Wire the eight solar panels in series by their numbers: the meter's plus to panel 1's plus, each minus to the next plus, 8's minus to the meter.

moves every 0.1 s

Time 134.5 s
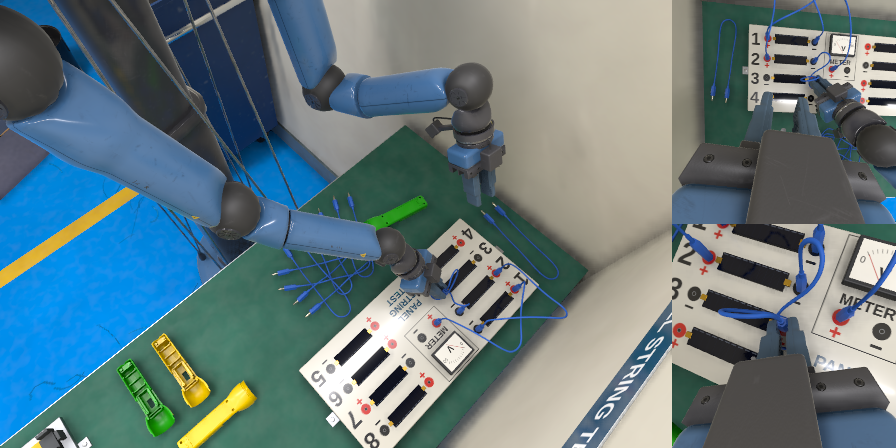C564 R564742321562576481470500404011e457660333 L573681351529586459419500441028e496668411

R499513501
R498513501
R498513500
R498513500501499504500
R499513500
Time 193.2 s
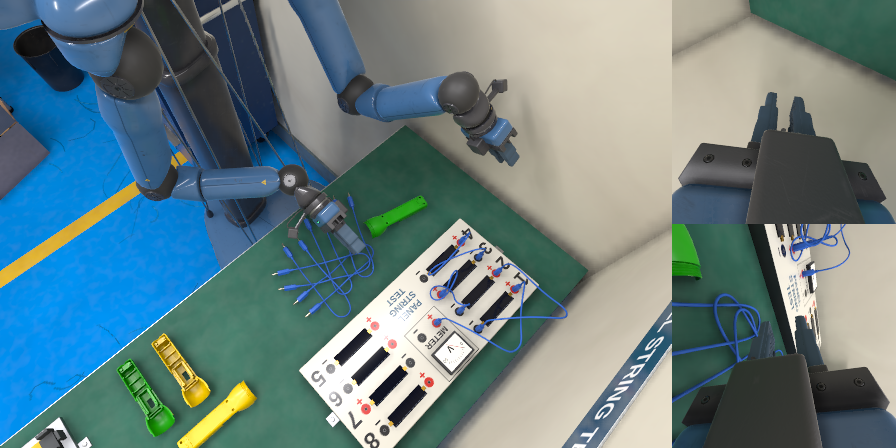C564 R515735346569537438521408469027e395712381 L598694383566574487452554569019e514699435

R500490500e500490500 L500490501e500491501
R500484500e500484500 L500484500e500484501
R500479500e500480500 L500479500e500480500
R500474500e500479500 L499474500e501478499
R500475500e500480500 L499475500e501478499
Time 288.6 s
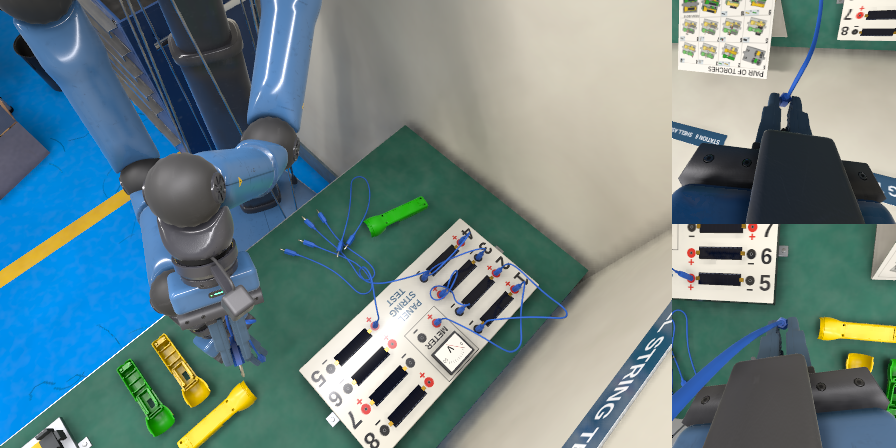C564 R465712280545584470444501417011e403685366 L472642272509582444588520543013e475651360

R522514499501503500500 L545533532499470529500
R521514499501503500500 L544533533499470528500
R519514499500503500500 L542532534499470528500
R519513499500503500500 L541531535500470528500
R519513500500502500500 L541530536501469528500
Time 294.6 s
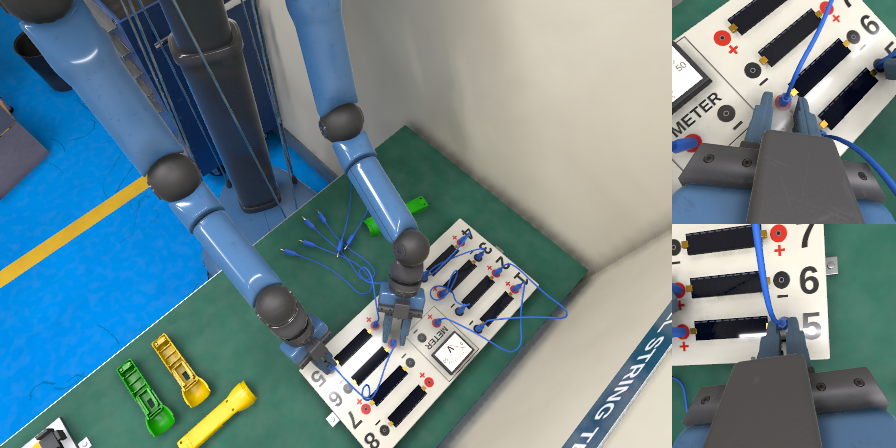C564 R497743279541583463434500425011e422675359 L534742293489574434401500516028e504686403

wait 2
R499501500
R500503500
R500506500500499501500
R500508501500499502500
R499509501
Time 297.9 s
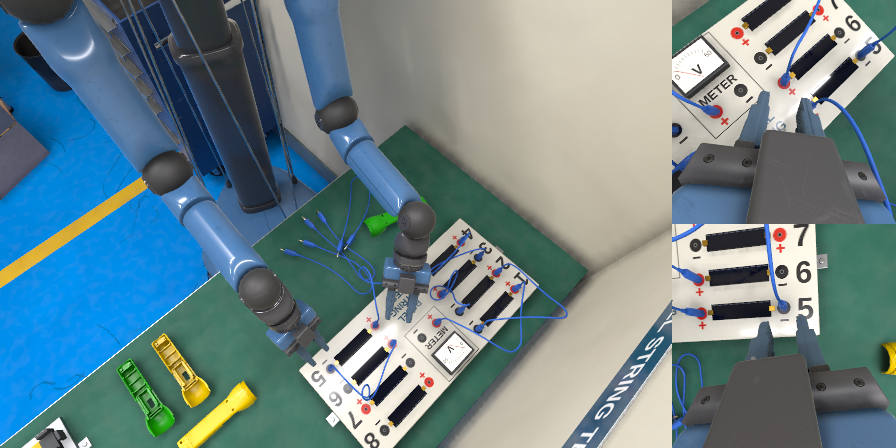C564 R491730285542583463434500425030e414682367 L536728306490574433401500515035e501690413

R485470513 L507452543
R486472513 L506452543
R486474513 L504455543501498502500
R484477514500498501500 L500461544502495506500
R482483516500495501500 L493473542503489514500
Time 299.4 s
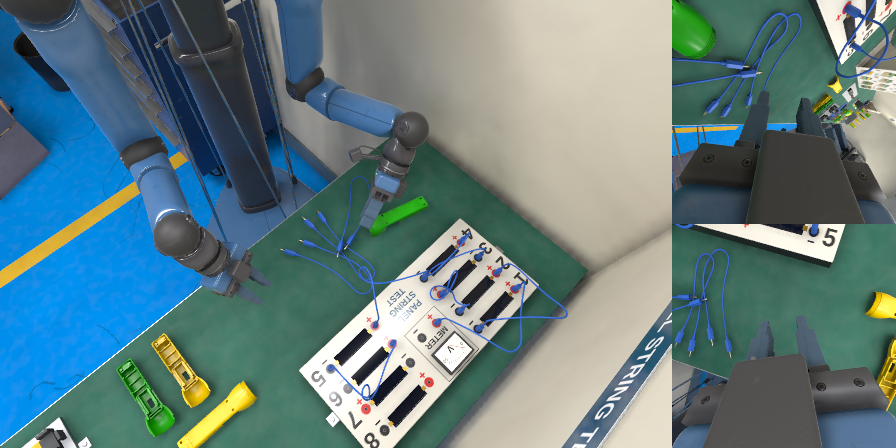C564 R462713314550585483467500406030e393693387 L517721357461573445498439421035e481694442

R483502518500491500500 L487533507518467529500
R484502518500491499500 L489534504517465529500
R485501518500491499500 L490533502516464528500
R486502516500492500500 L493530501513467525500
R489501512500493500500 L495524500510472520500
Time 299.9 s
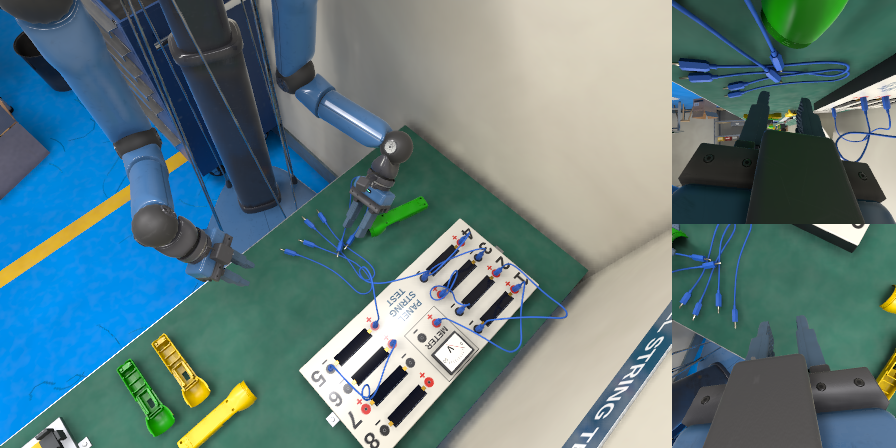C564 R454714322553584490482500402030e388694395 L511738359459569441567479429035e475693447

R492500508500496500500 L497517500507480514500
R496501505500498500500 L498510500504489508500
R499501502 L500504500501495504500
hold
L500500500
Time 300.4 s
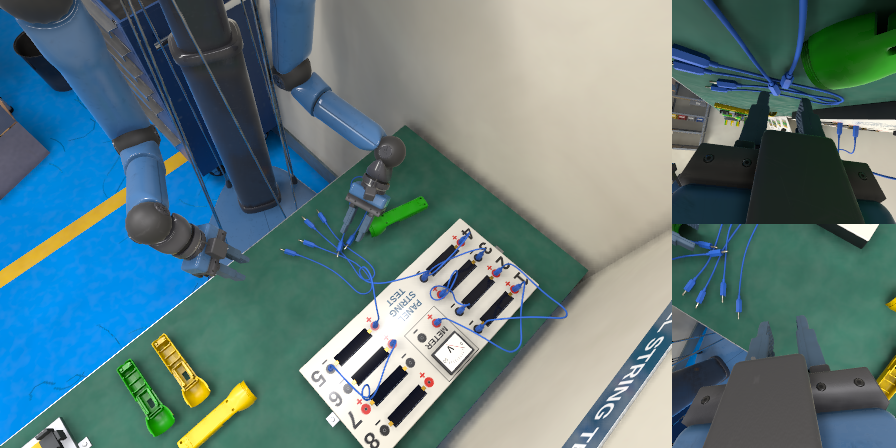C564 R451714326554584493488500401030e387694397 L510745359461567436585500448035e473693448

hold
hold
L500508500501500500487
L500516501
L500515501
L500509500
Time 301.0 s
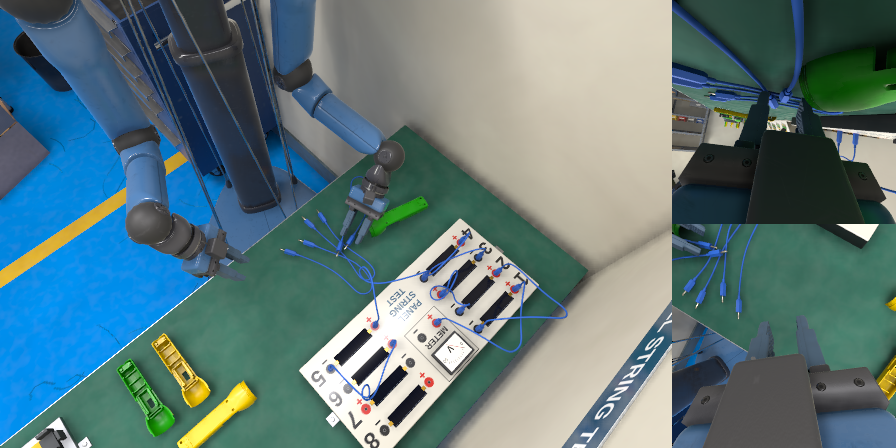C564 R451714326554584493488500401030e387694397 L510750359461567437585501448035e474693448

L500504500
hold
R500500500 L502502499500499499478
hold
hold
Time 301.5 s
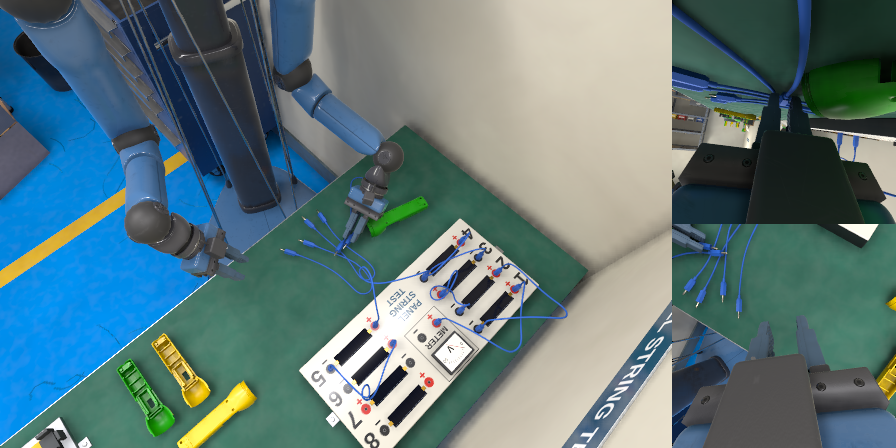C564 R451714326554584493488500401030e387694397 L510750360461567437586501448013e474693448

hold
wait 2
L502493499
L502483498499500498500
L500470497499501500500
L498458494498502502500
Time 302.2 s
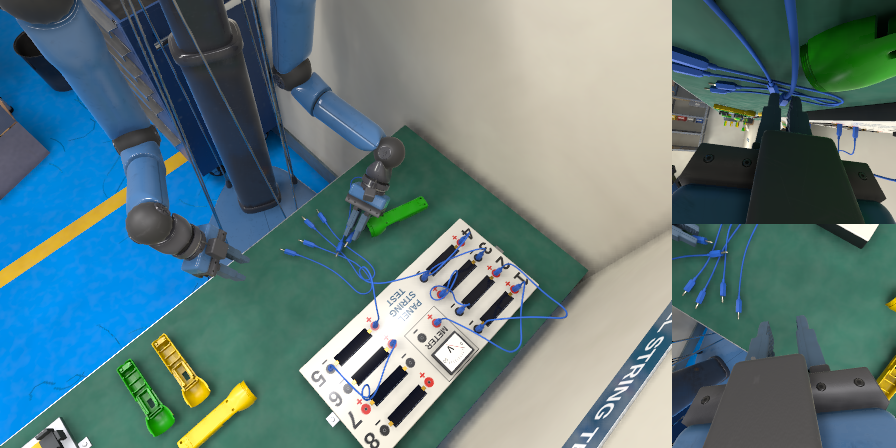C564 R451714326554584493488500401030e387694397 L510743359461567436585500448013e473693449

L495449490496504503500
L493444487495505504500
L493441485494506505500
L492440484493507506500
L491441483494506506500
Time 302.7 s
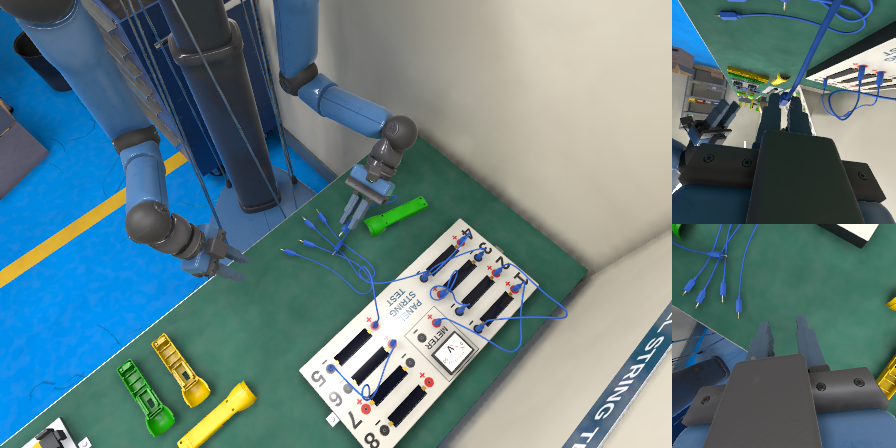C564 R451714326554584493488500401030e387694397 L507712352451558435580501440013e479694444

L489442482494506505500
L488444482495505504500
L487446482495504504500
L487447481495504504500
L487448481496504503500
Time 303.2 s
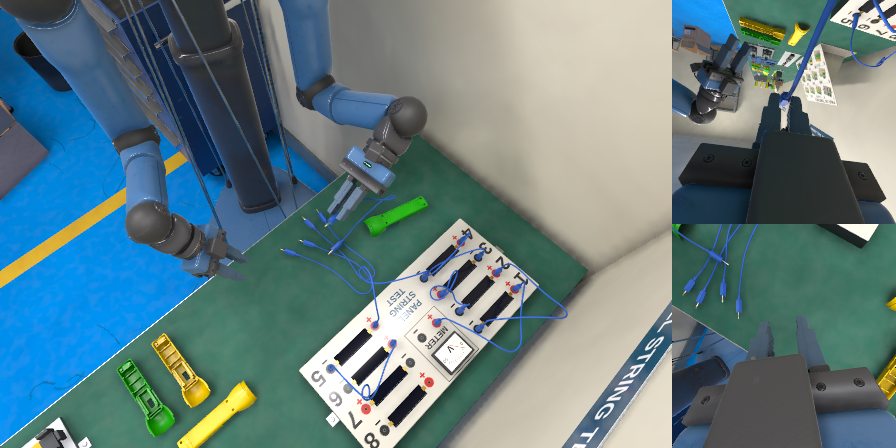C564 R451714326554584493488500401030e387694397 L500682342441548435574501433013e490694433

L487450481496504503500
L486452482496504503500
L485457482497503503500
L484463481497503503500
L483469481
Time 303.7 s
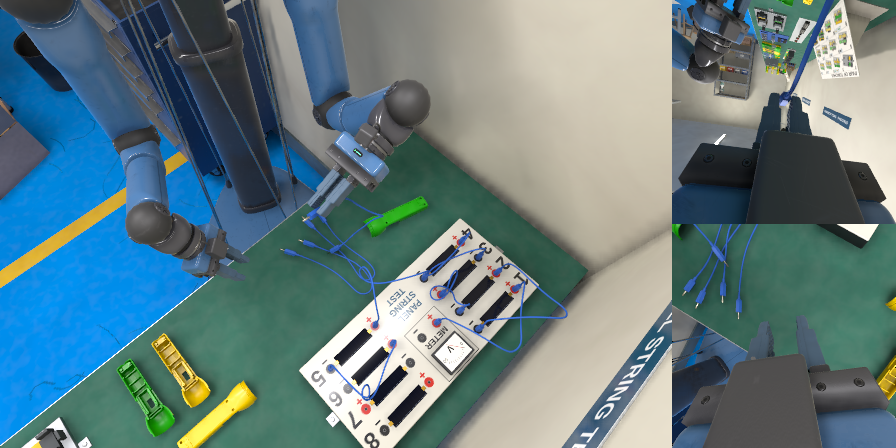C564 R451714326554584493488500401030e387694397 L492657332434541437570501428013e500690415

L483474481498501501500
L484478482498501501500
L484483483
L485488484
L485493485
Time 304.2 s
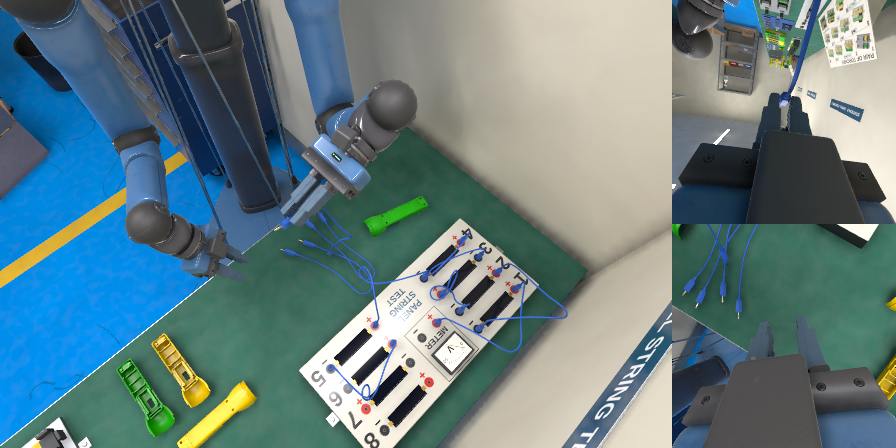C564 R451714326554584493488500401030e387694397 L483646322433539437568500427013e502686403

L485496486
L486497486
L487497486
L486497487
L488497489
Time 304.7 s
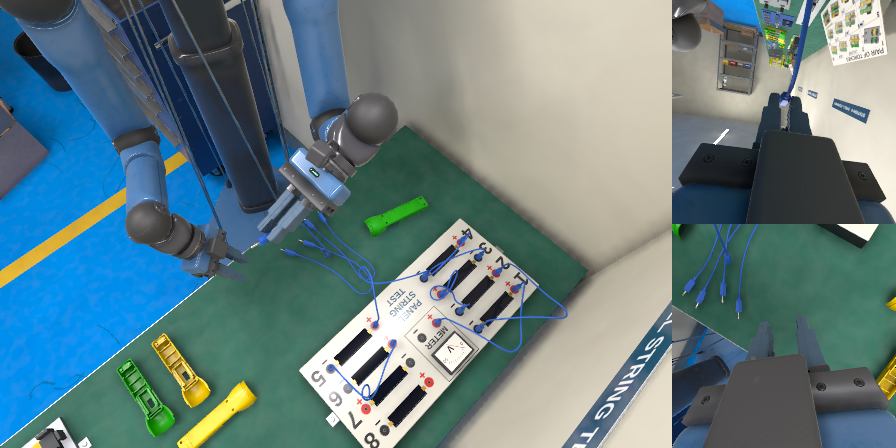C564 R451714326554584493488500401030e387694397 L475644314433539437568500427013e499684398

L491498492
L495499495
L497499498
L499499499
hold
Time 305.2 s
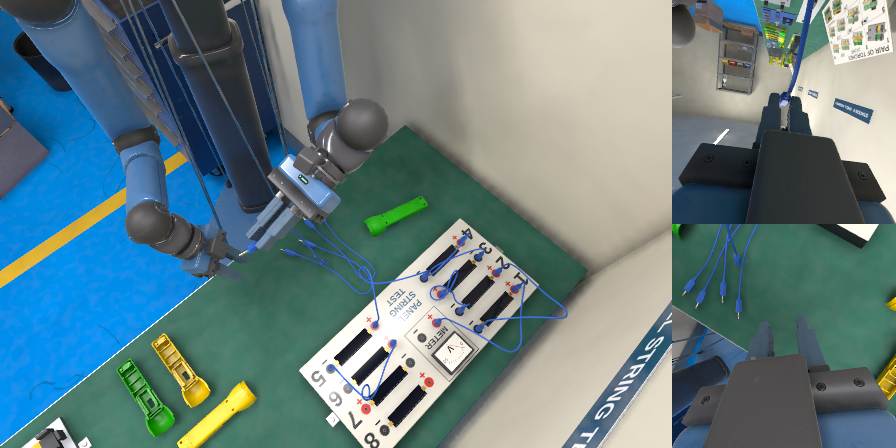C564 R451714326554584493488500401030e387694397 L472644311433538437569500427013e498684396

hold
hold
hold
hold
hold
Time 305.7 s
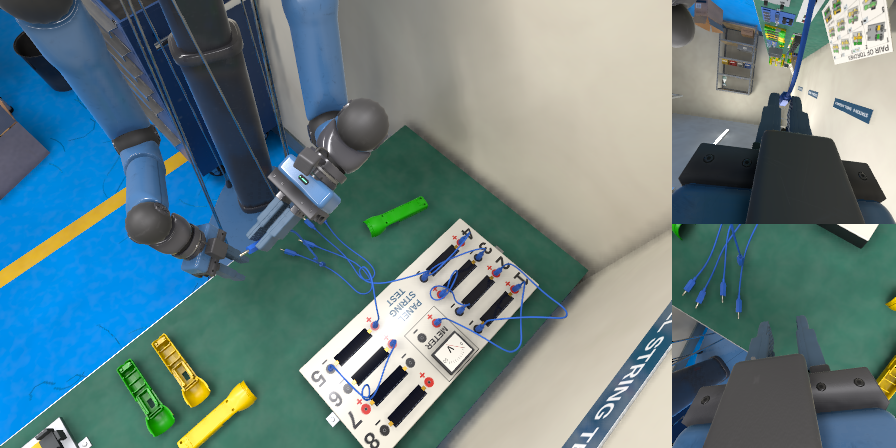C564 R451714326554584493488500401030e387694397 L472644311433538437569500427013e498684396

hold
L500496501
L501491501
L501486501499501501500
L501483501
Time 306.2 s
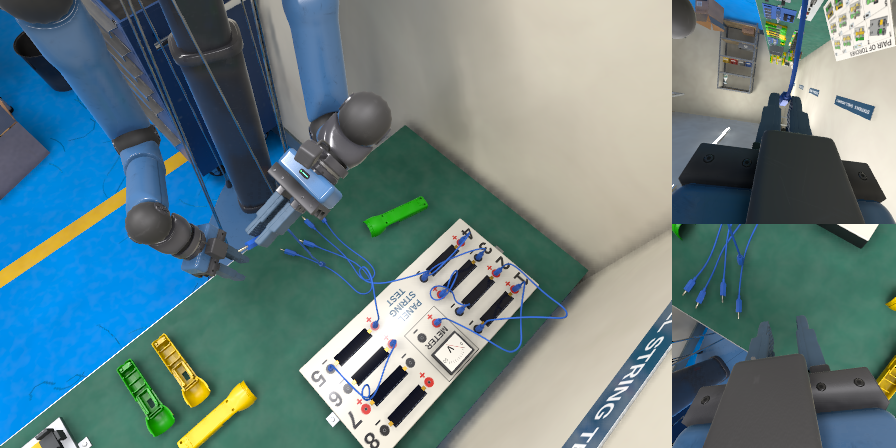C564 R451714326554584493488500401030e387694397 L472639311432537437568500427013e499682394

L502483502
L502483502
L502483501
L502482501
L502485501
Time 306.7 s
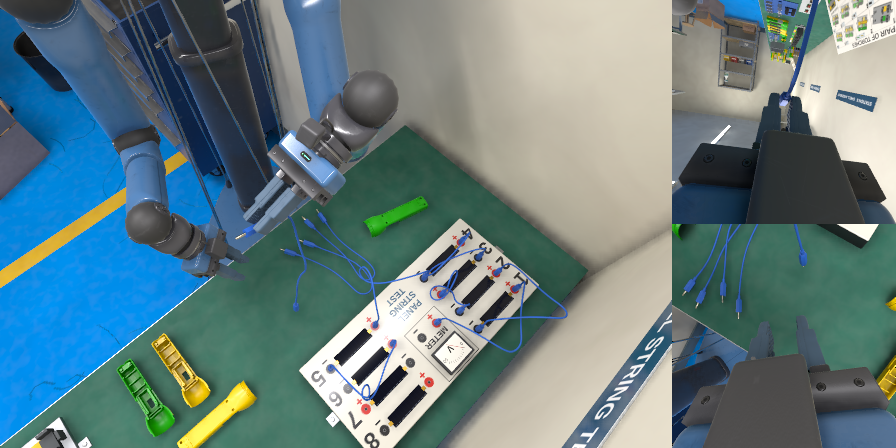C564 R451714326554584493488500401030e387694397 L473630312432537437568500427013e502678387

L501489501
L500493501
L500496501
hold
hold
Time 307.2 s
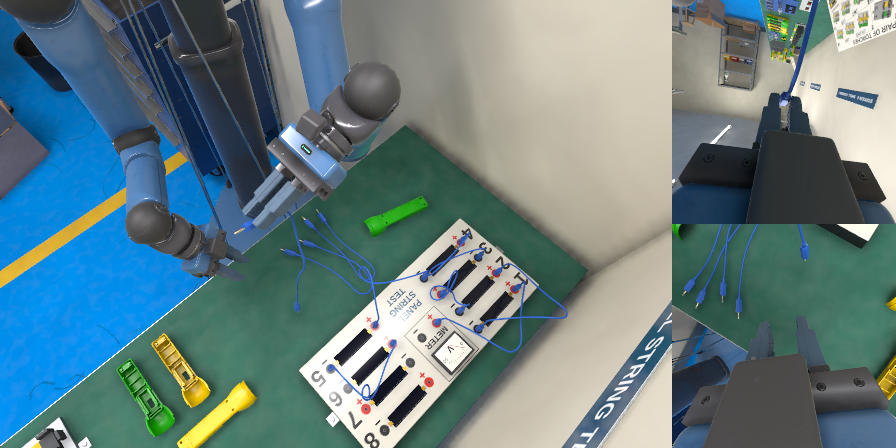C564 R451714326554584493488500401030e387694397 L474627312432537437568500427013e503676385

hold
hold
hold
hold
hold
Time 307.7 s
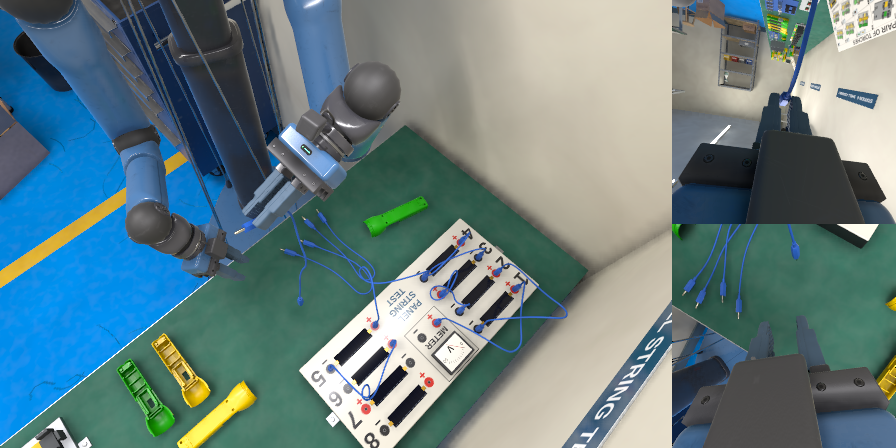C564 R451714326554584493488500401030e387694397 L474627312432537437568500427013e503676385

hold
hold
hold
hold
hold
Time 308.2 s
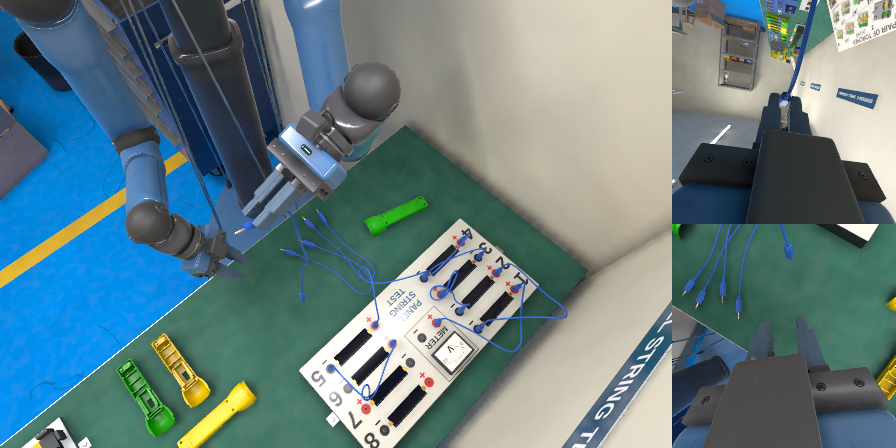C564 R451714326554584493488500401030e387694397 L474627312432537437568500427013e503676385

hold
hold
hold
hold
hold
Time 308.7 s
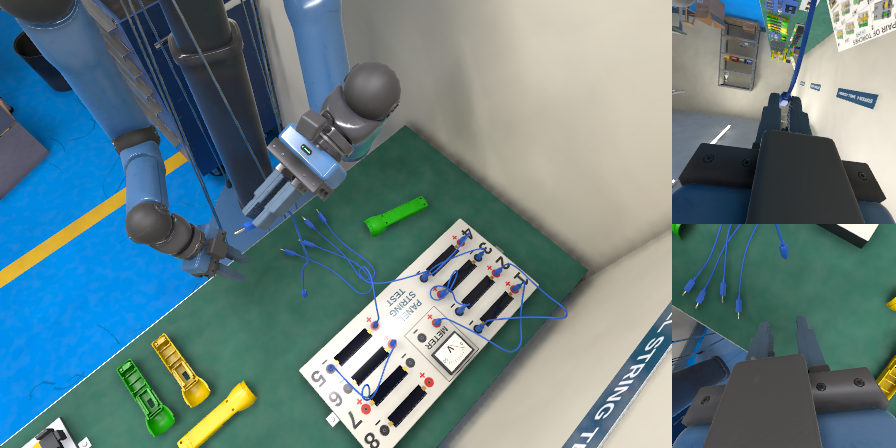C564 R451714326554584493488500401030e387694397 L474627312432537437568500427013e503676385

hold
hold
hold
hold
hold
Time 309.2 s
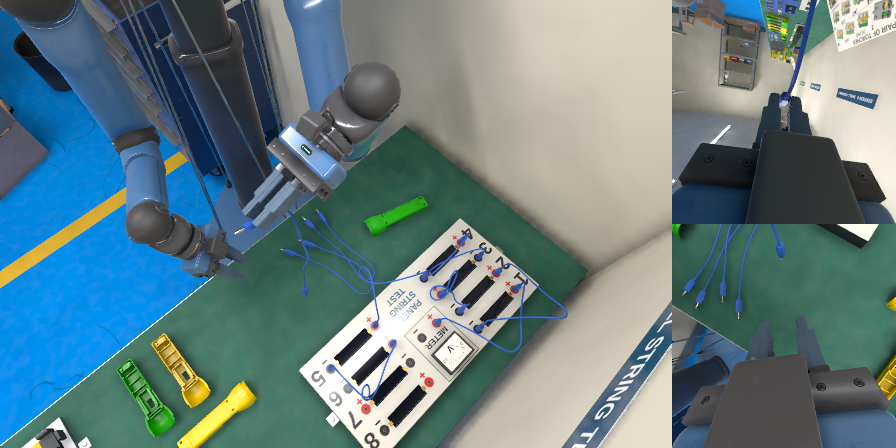C564 R451714326554584493488500401030e387694397 L474627312432537437568500427013e503676385

hold
hold
hold
hold
hold
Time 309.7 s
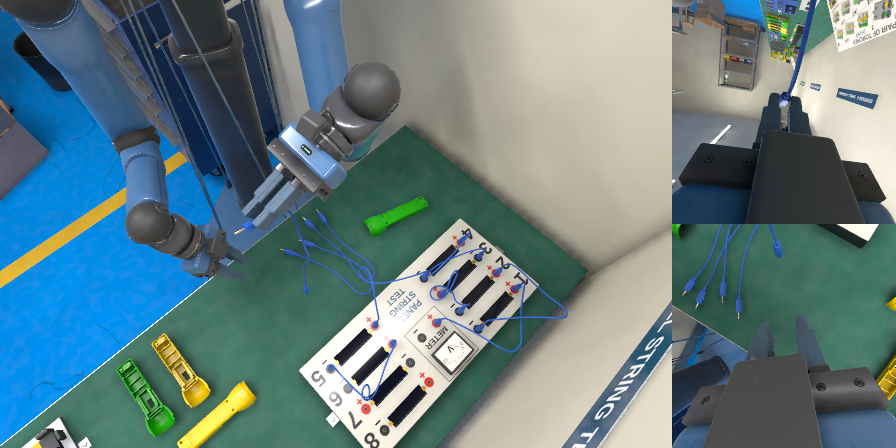C564 R451714326554584493488500401030e387694397 L474627312432537437568500427013e503676385

hold
hold
hold
hold
hold
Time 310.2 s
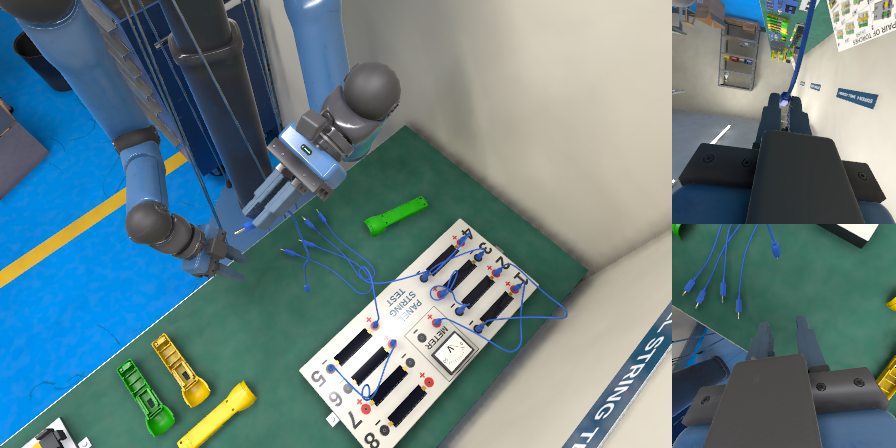C564 R451714326554584493488500401030e387694397 L474627312432537437568500427013e503676385

hold
hold
hold
hold
hold
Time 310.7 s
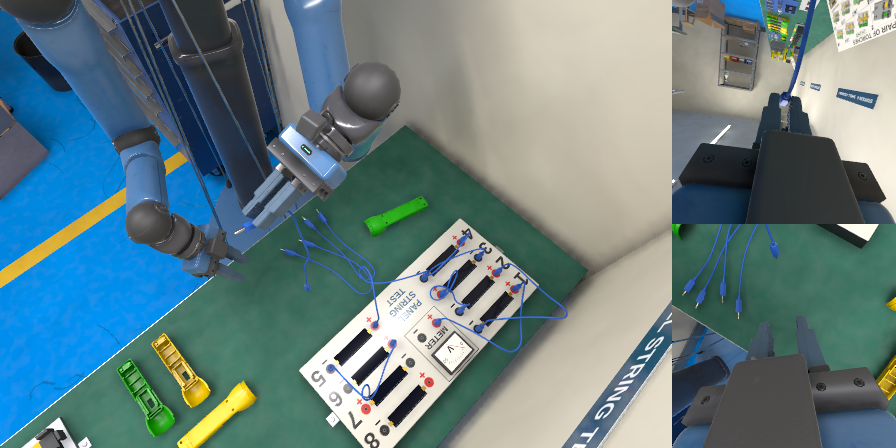C564 R451714326554584493488500401030e387694397 L474627312432537437568500427013e503676385

hold
hold
R508506498500496500500
R516512496500493500500
R524518494500490500500
R529522492500487501500
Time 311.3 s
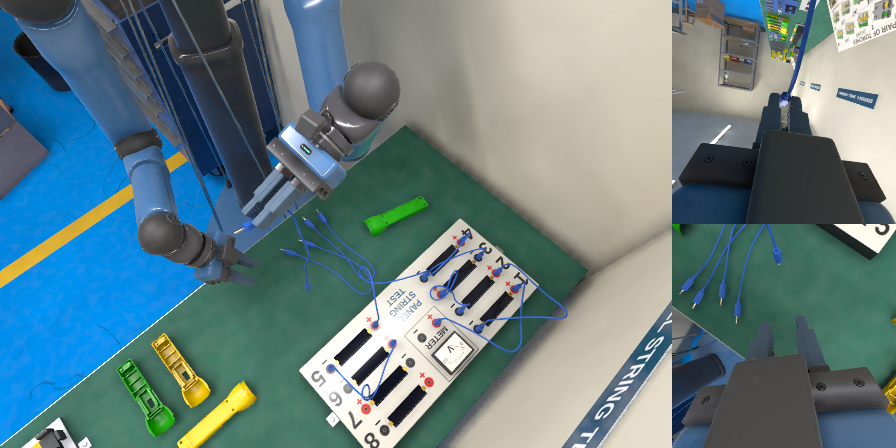C564 R457719324554584499498500400030e390694392 L474627312432537437568500427013e503676385

R531523492500486501500
R530523493500487500500
R525519494500489500500
R519514495500491500500
R512508497499494500500
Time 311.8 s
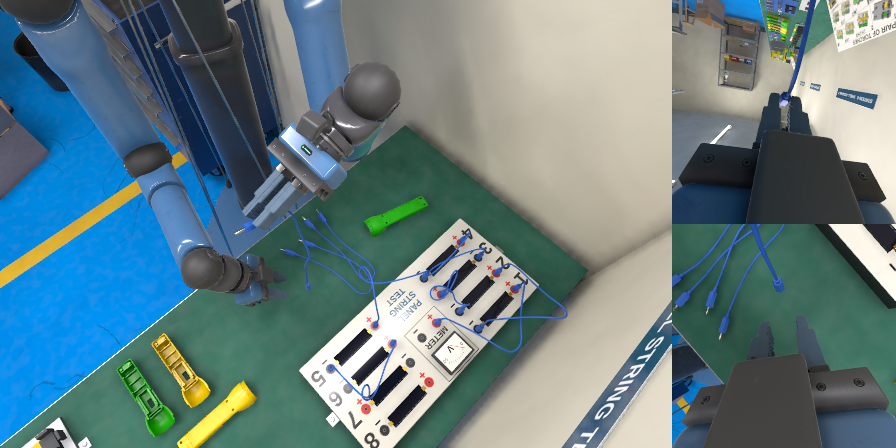C564 R472731320552585511521500402030e398691380 L474627312432537437568500427013e503676385

R506504499
R502502500500499500500
R500500500
hold
hold
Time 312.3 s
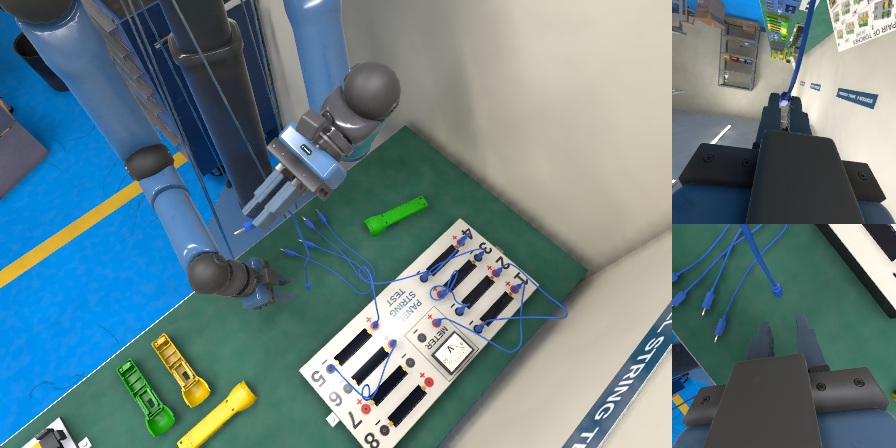C564 R474732320552585513523500403030e400690379 L474627312432537437568500427013e503676385

R507502502500501500500
R514504504
R518505505
R518505506500501500492
R515504505
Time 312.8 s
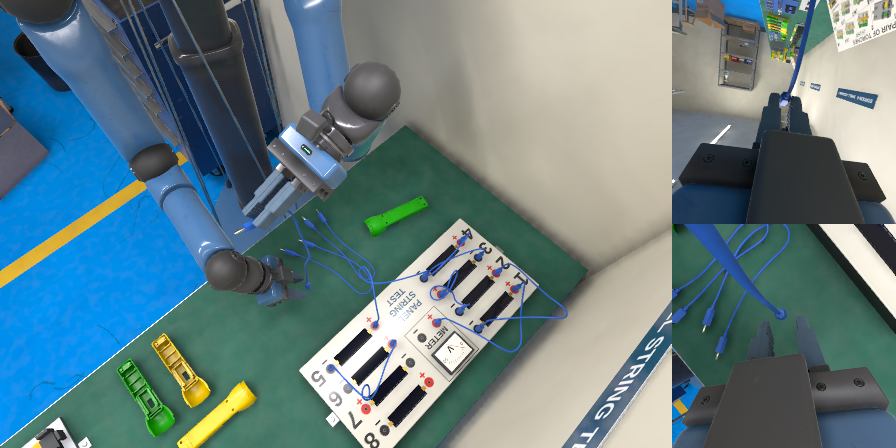C564 R482735322552585512522500402030e402689378 L474627312432537437568500427013e503676385

R510503503
R505501502
hold
R500499500
R500499500499500500478
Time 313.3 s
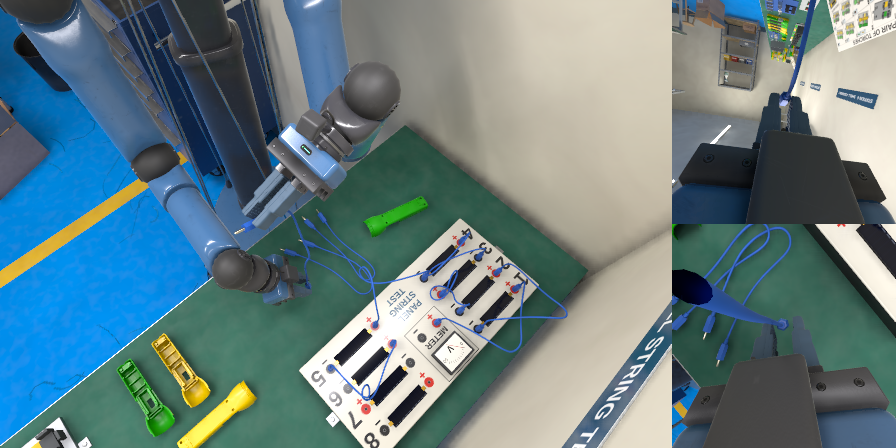C564 R484735322552585512522500402015e403689378 L474627312432537437568500427013e503676385

hold
hold
hold
hold
hold
R498490498 L503511503
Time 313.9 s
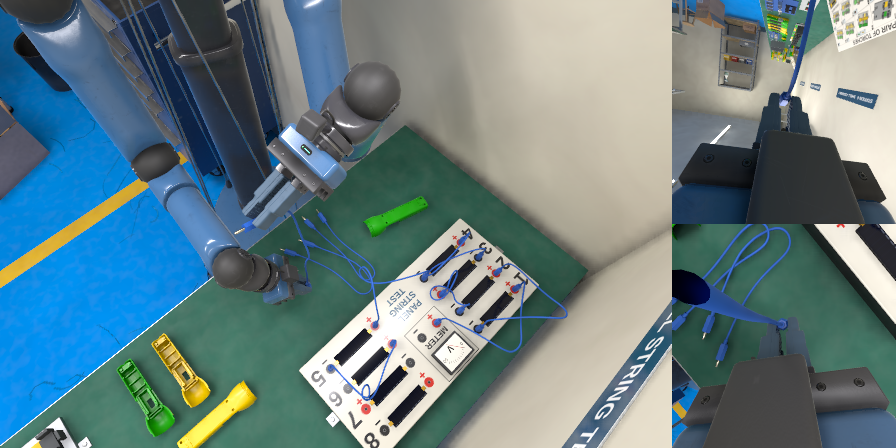C564 R484735323552585511522500402011e403689378 L474628312432537437568500427013e503676385

R496480496 L507524506
R495471495 L510533509498500498500
R494465494500501500500 L512538510496500494500
R494465493500503500500 L512535509492500486500
R494469493500505501500 L512528507488500476500
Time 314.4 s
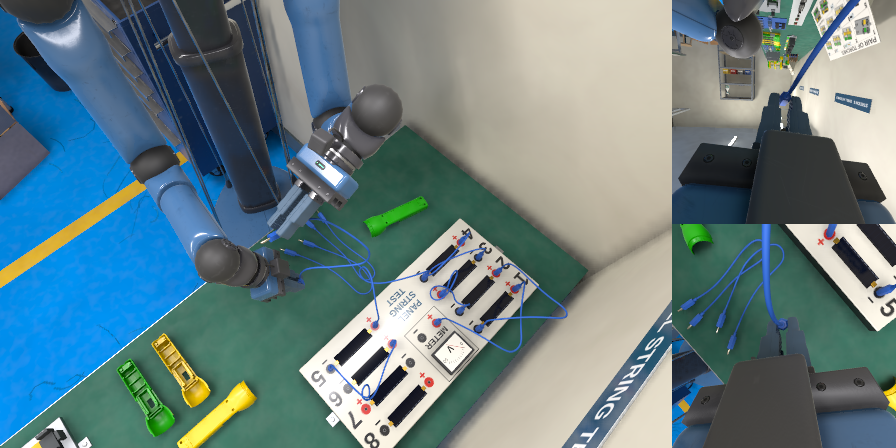C564 R481718319552585509519499402011e404688376 L480646317438541433567482427013e500685400

R495472492499508501500 L512520505485501467500
R495474492499510500500 L512515504484503461500
R495474493499510499500 L513513504486504458500
R496474493498510499500 L515512504488504457500
R496473493498511499500 L515512505491505456500
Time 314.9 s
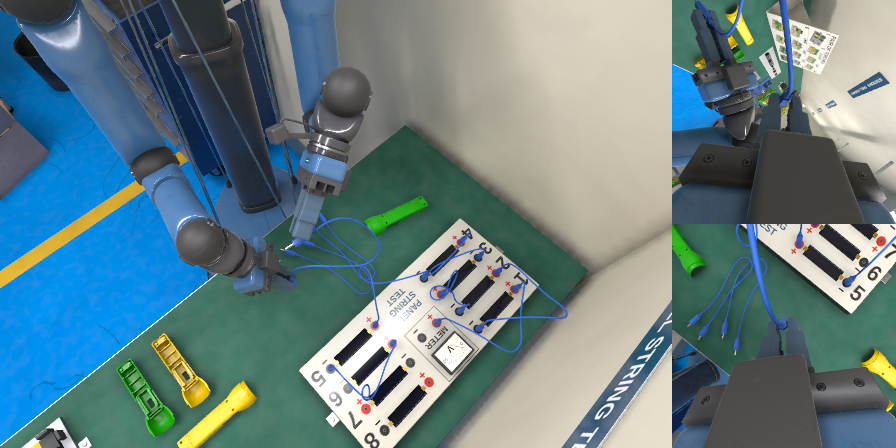C564 R478703315553585497500496400011e404688375 L487655319472556422524426437013e495688406

R496472493499512498500 L515513506495506455500
R495472492499512498500 L515512507499508455500
R495473492498512497500 L515511508502509456500
R495473493498512497500 L515512508505509456500
R495472494498512496500 L516512509508510457500
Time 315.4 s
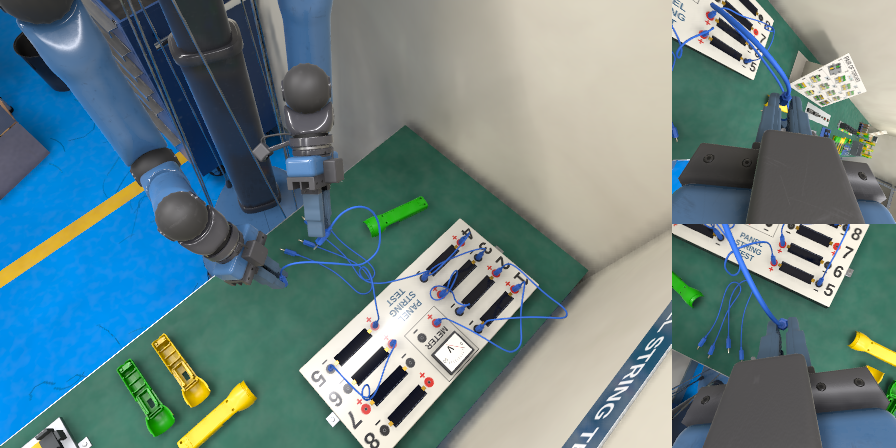C564 R475688311555582482476494403011e405687374 L496661323512565425451438439013e488690410

R494471493499513496500 L516511510512511457500
R495473493499512496500 L515511510515511459500
R496477494499510496500 L512508508514509467500
R497484496499507497500 L509505506511507476500
R498492498499504498500 L505503503506504487500
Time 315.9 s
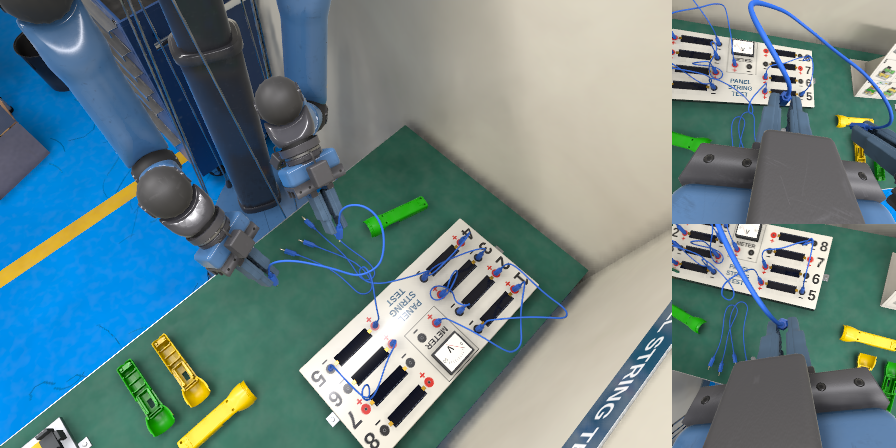C564 R473676308556578470459495409011e406686372 L502666327539565435419490442013e484691414

L501501501502501496500
hold
hold
hold
B501499501
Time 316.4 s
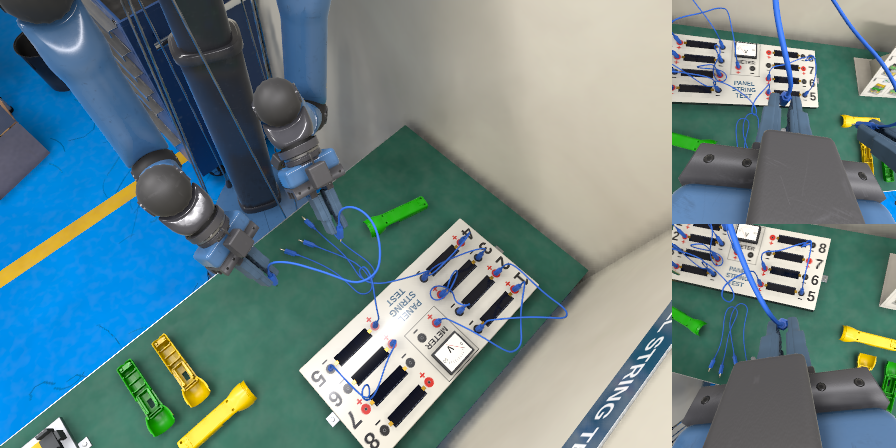C564 R473676308556577469458494409011e406686372 L502666327541565435418494443013e484691414

B504492507
L500500500 B511481518
B519469530
B525460540
B530453546
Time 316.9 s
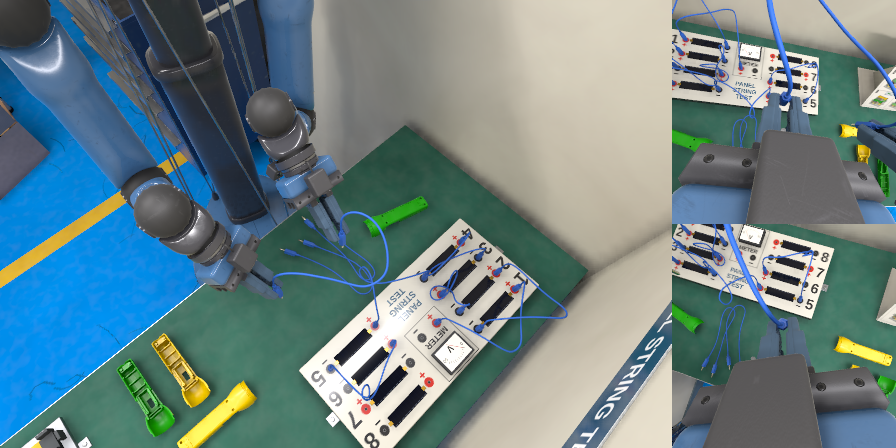C564 R475675300559577475468494406011e403686359 L503666322547564440424494435013e477691408

R498501496 B532450549
B532450550
B530454547
B526460541
B520469533
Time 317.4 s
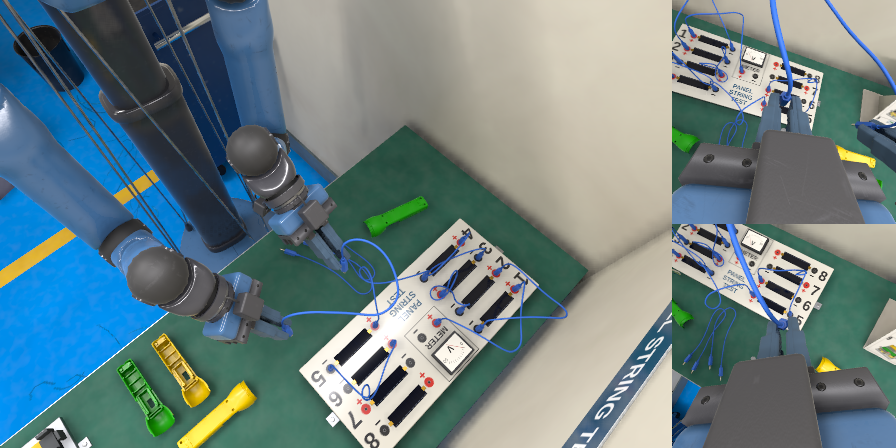C564 R481676284562577486485495401011e400686330 L504666311557565449437495422013e463691391

B513479523
B505490510
B501493506
B503485514
B507470527
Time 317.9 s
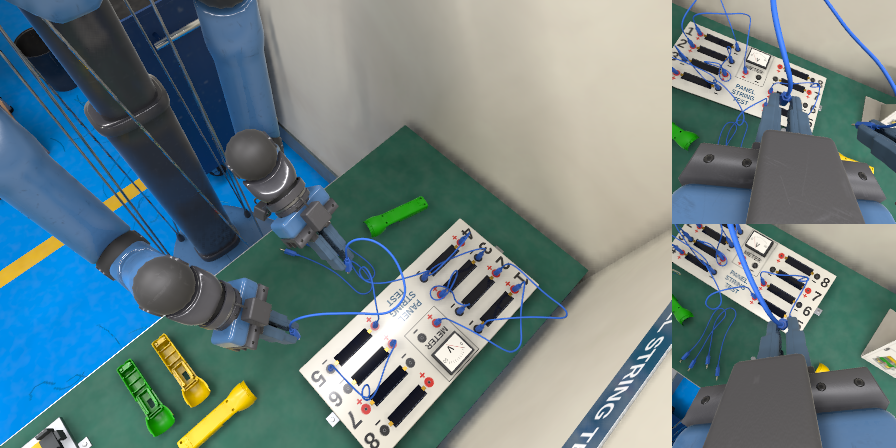C564 R484675284563577489490494401011e399686322 L505666312559565452442493419013e459691387

B510456538
B513447545
B515442550
B515441552
B514445550
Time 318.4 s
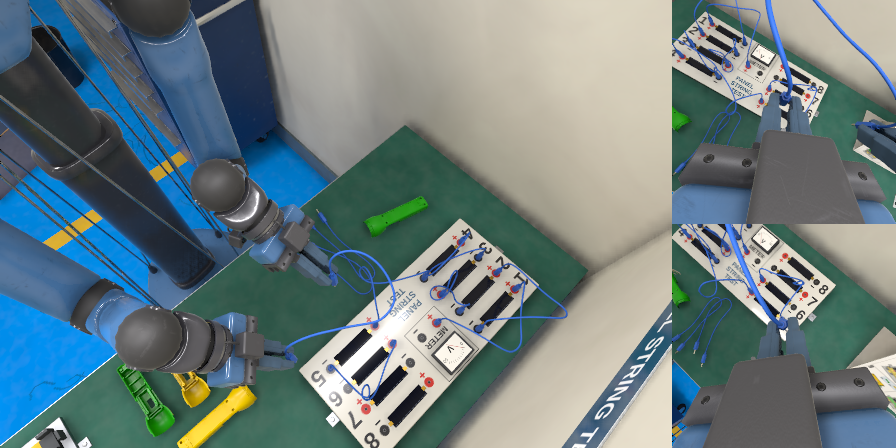C564 R483676273564577502509495401011e394686299 L499666305568565464457495410013e442691374

B513452545
B510460538
B507471528
B504484515
hold
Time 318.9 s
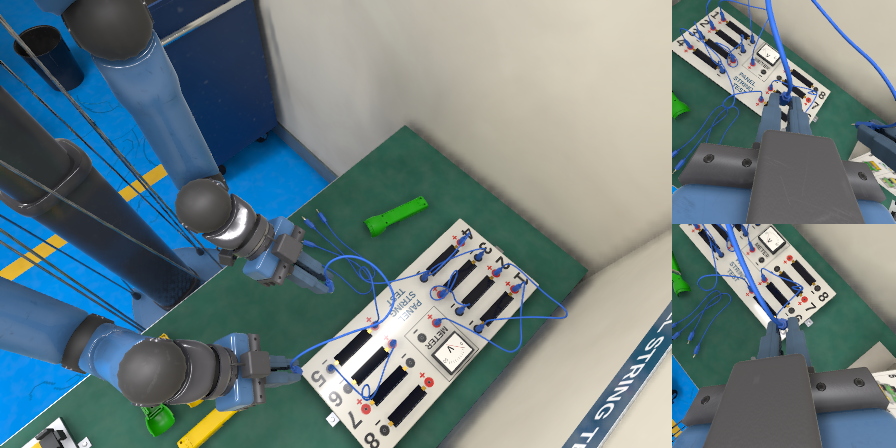C564 R485676269563577509519495402011e394686283 L497666302571565472467495406013e432691363

hold
hold
hold
hold
hold
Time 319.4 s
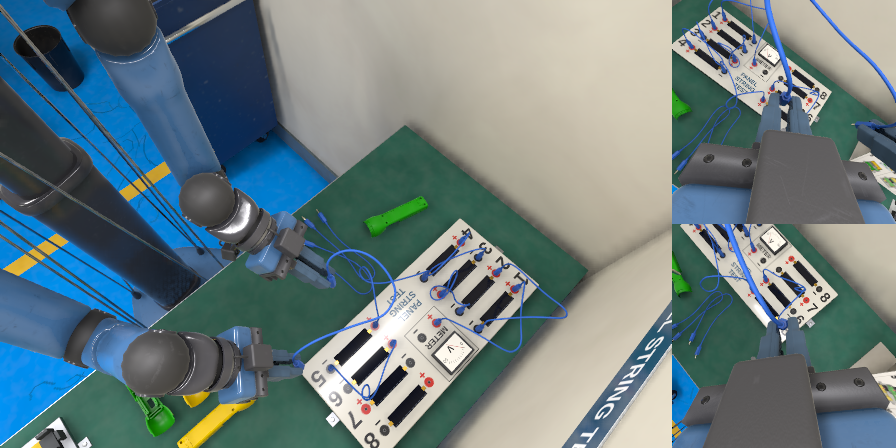C564 R485675271563577508519494402011e394686284 L498666304571565471467494406013e432691363

hold
hold
hold
hold
hold
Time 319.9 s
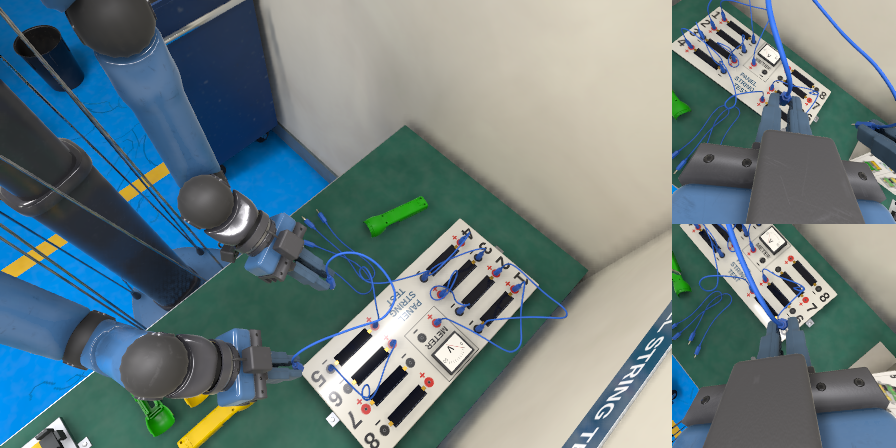C564 R485675271563577508519494402011e394686283 L498666304571565471467494406013e432691363

hold
hold
R505512492499498502500 L509507495501497501500
R512527485499496505500 L521515491502494502500
R518541477499495506500 L532523487503492503500
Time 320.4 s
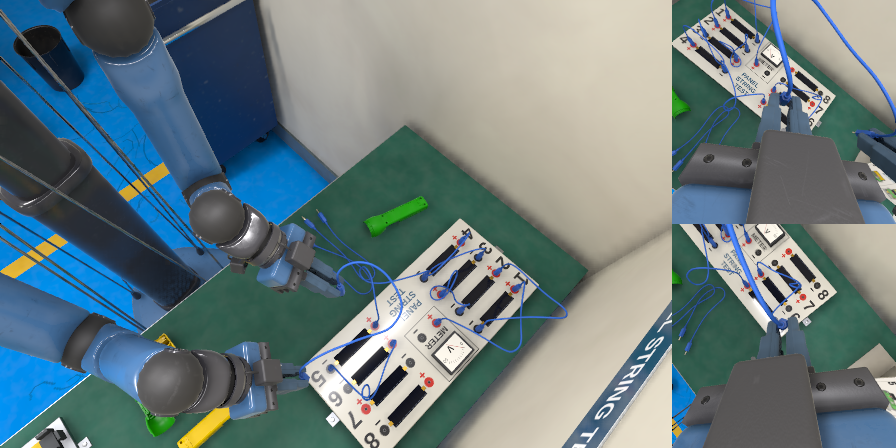C564 R489684266559580510524495403011e394686282 L504671301571567477473496404013e434691361

R522550472498494507500 L539528483503491504500
R523556473499493507500 L541531482503491505500
R522558477500493506500 L539531482503491504500
R521557484500494504500 L536529484502492504500
R521555490501494503500 L532526486501494504500
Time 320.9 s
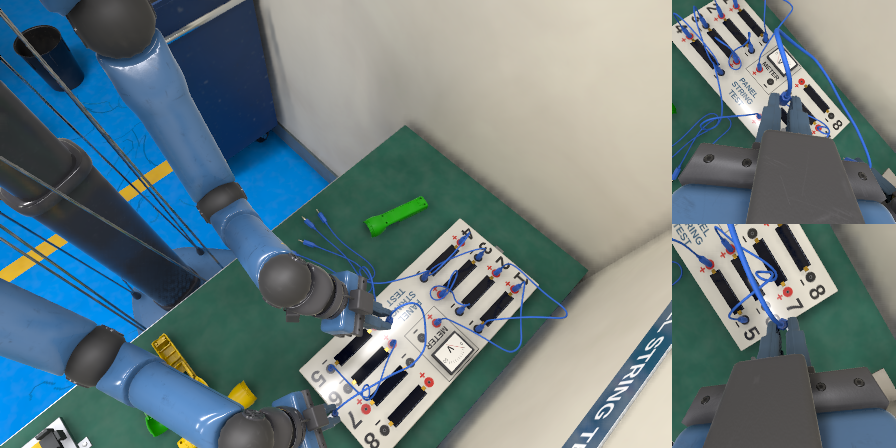C564 R501715254548586517536498407011e400682276 L525688291567573493490500401013e443685352

R521548497502496502500 L524520490501496503500
R521540503501498501500 L516513494501497502500
R522530508 L507506496
R522522510500500500500
R519516509 L499500500
